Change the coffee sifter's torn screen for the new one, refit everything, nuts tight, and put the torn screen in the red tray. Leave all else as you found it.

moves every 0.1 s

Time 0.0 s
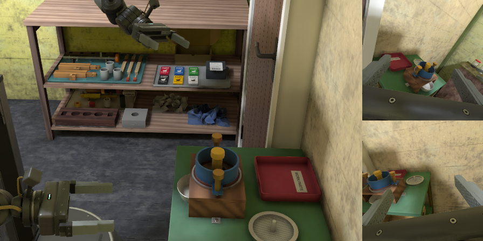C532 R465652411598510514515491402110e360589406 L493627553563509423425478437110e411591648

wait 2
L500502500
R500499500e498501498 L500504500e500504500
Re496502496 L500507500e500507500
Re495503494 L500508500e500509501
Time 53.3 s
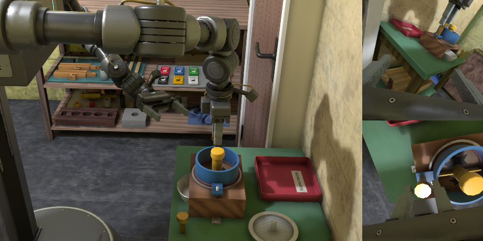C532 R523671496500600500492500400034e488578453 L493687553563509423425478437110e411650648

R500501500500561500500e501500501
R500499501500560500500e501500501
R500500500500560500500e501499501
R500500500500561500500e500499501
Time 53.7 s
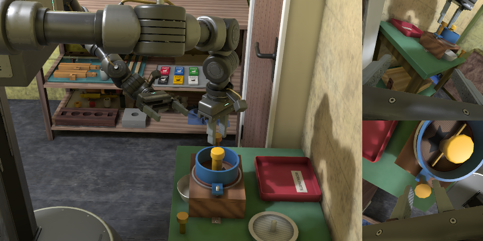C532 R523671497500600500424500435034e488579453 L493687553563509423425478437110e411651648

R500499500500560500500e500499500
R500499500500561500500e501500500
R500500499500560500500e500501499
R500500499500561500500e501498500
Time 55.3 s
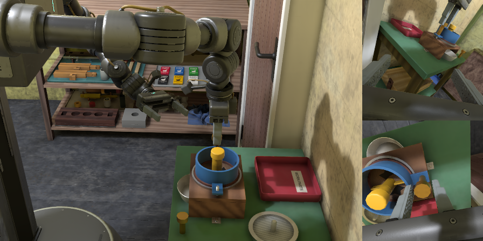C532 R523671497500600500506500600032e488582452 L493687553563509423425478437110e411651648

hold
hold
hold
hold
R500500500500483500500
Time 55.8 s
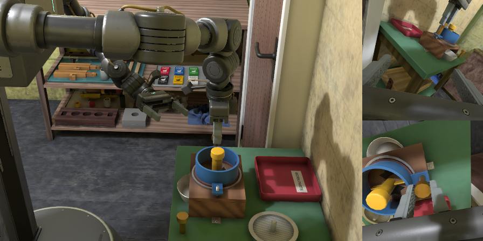C532 R523671496500600500506500600026e488582452 L493687553563509423425478437110e411651648

R500500500500464500500e502490503
R500500500500449500500
R500500500500444500500
R500500500500441500500
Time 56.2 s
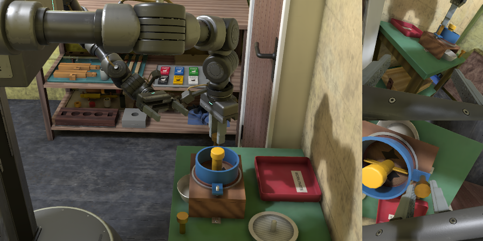C532 R523671497500600500453500588026e488578453 L493687553563509423425478437110e411651648

R500500500500440500500e500484506
R500500500500439500500
R500500500500439500500
R500500500500439500500
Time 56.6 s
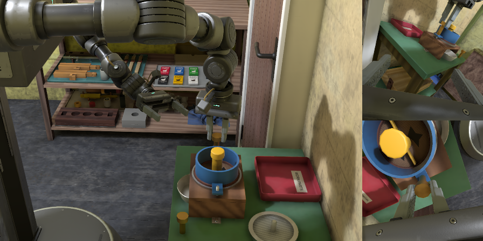C532 R523671497500600500402500520026e488572455 L493687553563509423425478437110e411651648

R500500500500439500500
R500500500500439500500
R500500500500440500500e500496503
R500500500500440500500
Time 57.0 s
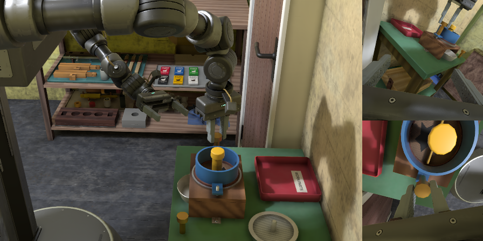C532 R523671497500600500412500453026e488568457 L493687553563509423425478437110e411651648

R500500500500440500500e500501501
R500500500500440500500e500501500
R500500500500440500500e500503499
R500500500500439500500e500501501
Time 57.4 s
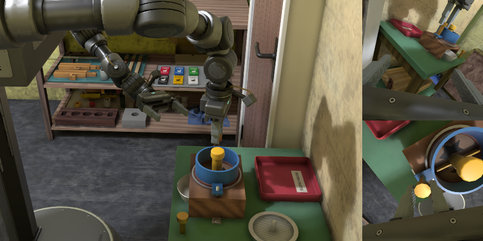C532 R523671497500600500480500402026e488569457 L493687553563509423425478437110e411651648

R500500500500440500500e500502500
R500500500500440500500
R500500500500439500500e500500501
R500500500500439500500e500500500
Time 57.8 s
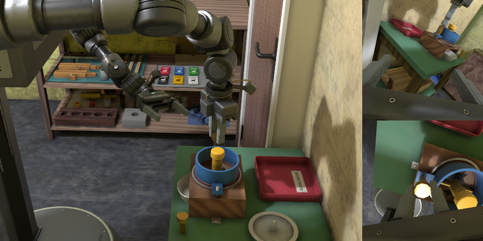C532 R523671496500600500554500416026e488568457 L493687553563509423425478437110e411651648

R500500500500439500500e500501500
R500500500500439500500e500500501
R500500500500439500500e500501500
R500500500500439500500e500500501
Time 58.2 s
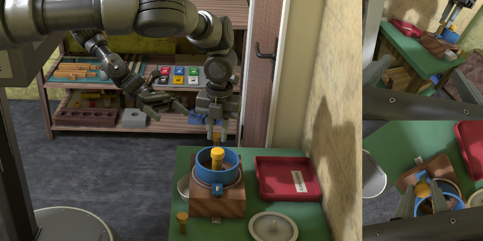C532 R523671496500600500598500479026e488568457 L493687553563509423425478437110e411651648

R500500500500440500500e500500501
R500500500500439500500e500500500
R500500500500441500500
R500500500500447500500
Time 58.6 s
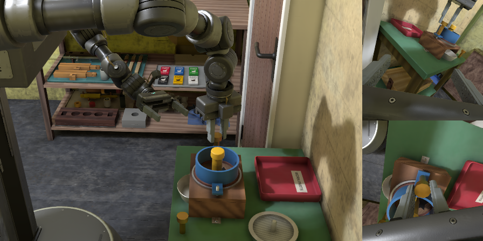C532 R523671496500600500589500545026e488568457 L493687553563509423425478437110e411651648

R500500500500458500510
R500500500500475500508
hold
hold
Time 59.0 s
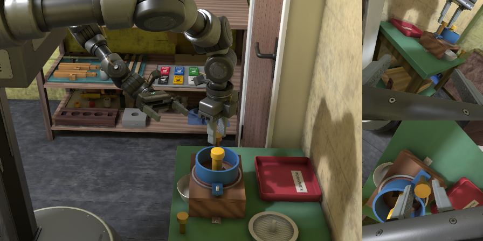C532 R523671497500600500565500576034e487565459 L493687553563509423425478437110e411651648

R500500500500503500500
R500500500500518500500
R500500500500535500500
R500500499500550500500
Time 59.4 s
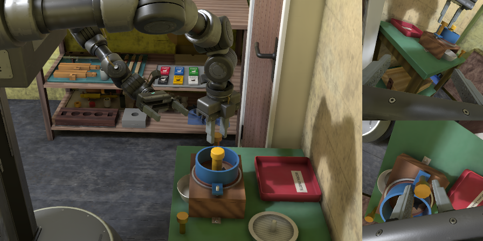C532 R523671497500600500584500554034e487567458 L493687553563509423425478437110e411651648

R500500500500556500500
R500500500500559500500
R500500500500561500500
R500500500500561500500
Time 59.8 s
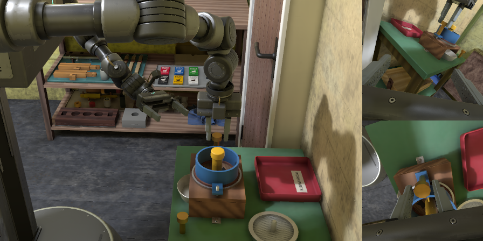C532 R523671497500600500598500481034e488572455 L493687553563509423425478437110e411651648

R499500500500561500500
R500500500500561500500
R500500499499561500500e500511498
R500500500499561500500e500508500
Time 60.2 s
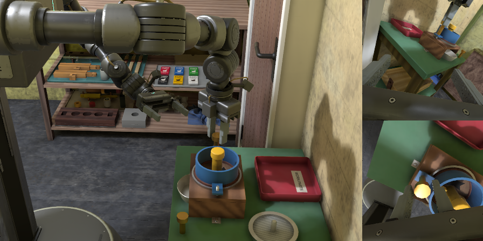C532 R523671496500600500556500417034e488578453 L493687553563509423425478437110e411651648

R500500500500559500500e501500500
R500501500500560500500e500500500
R501499500500560500500e501498501
R499500500500561500500e501500500
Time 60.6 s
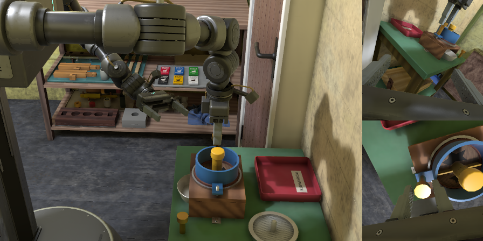C532 R523671496500600500482500402034e488578453 L493687553563509423425478437110e411651648

R500500500500561500500e501500500
R500500500500561500500e500499500
R500500500500561500500
R500499500499560500500e501500502
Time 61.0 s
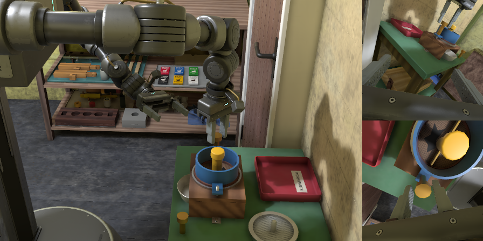C532 R523671497500600500418500443034e488578453 L493687553563509423425478437110e411651648

R500500500499560500500e499501502
R500500500500560500500e501498501
R499500500500561500500e499500499
R500499499500561500500e501499500
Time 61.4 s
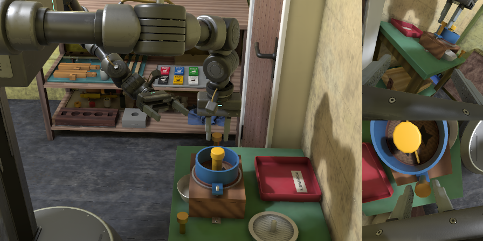C532 R523671496500600500402500517034e488578453 L493687553563509423425478437110e411651648

R500500500500561500500e501500501
R500500501500560500500e501500501
R500500501500561500500e499500500
R500500500500560500500e500499500
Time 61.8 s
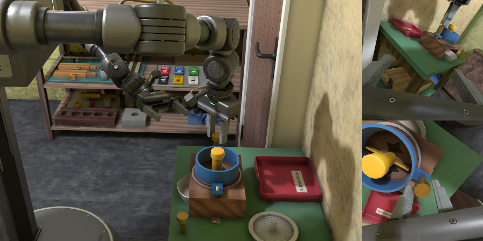C532 R523671497500600500443500582034e488578453 L493687553563509423425478437110e411651648

R500500499500559500500e500500499
R499500499500551500500
R499500500500542500500
R500500500500525500500
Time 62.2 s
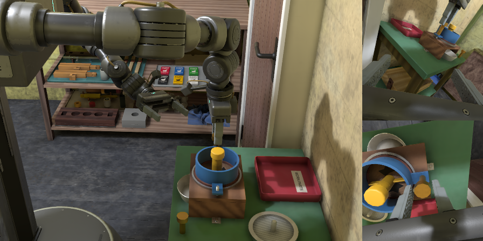C532 R523671497500600500502500600034e488580452 L493687553563509423425478437110e411651648

R500500500
hold
R500500500500500500465
hold
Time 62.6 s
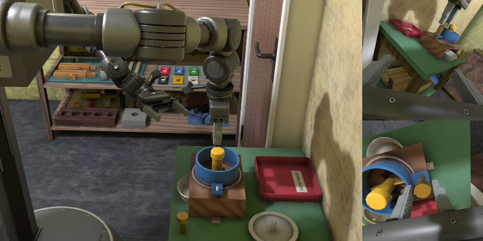C532 R523671497500600500506500600031e488580452 L493687553563509423425478437110e411651648

hold
hold
hold
hold
R499500500500482500500
